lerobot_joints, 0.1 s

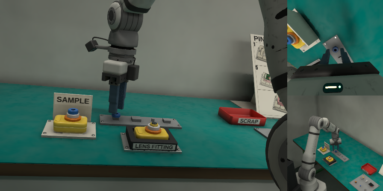R joints -7 24 110 0 47 -38, 546 55 42, -1 0 -100, 71 -71 -1, 35. Torso joints 373. Camera -88 339 262, 84 -48 -25, -46 -88 12
{"j1.pos": -6.5, "j2.pos": 24.1, "j3.pos": 109.6, "j4.pos": -0.2, "j5.pos": 46.9, "j6.pos": -38.3, "grip.pos": 32, "t1.pos": 373.2}

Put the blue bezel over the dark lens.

{"j1.pos": -6.4, "j2.pos": 25.0, "j3.pos": 110.0, "j4.pos": -0.2, "j5.pos": 45.6, "j6.pos": -38.5, "grip.pos": 32, "t1.pos": 373.3}
